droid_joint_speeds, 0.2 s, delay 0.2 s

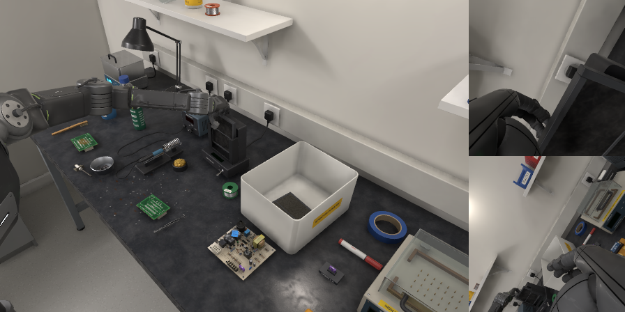R joints 14 43 -2 110 -61 64 -129, 449 -161 413, -35 93 13, 88 37 -31, 81, tips 13 -10 103, 18 89 104, 3 90 105, -11 90 102, -24 88 86. L joints 23 70 -30 71 16 -58 53, 475 707 211, -12 48 -87, -70 -66 -26, 34, tips 13 -16 104, 20 -62 105, 5 -62 105, -8 -34 55, -18 -33 50. Torso joints 928. Camera 550 -330 858, -2 78 -63, 100 1 -1

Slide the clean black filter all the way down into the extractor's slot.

[0.00, 0.00, 0.00, 0.00, 0.00, 0.00, 0.00, 0.00, 0.000, 0.000, 0.000, 0.000, 0.000, 0.000, 0.000, 0.000, 0.000, 0.000, 0.000, 0.000, 0.000, 0.000, 0.000, -0.12, 0.09, 0.01, 0.15, 0.03, -0.04, 0.12, 0.58, 0.000, 0.000, 0.000, 0.000, 0.000, 0.000, 0.000, 0.000, 0.000, 0.000, 0.000, 0.000, 0.000, 0.000, 0.000, 0.000]
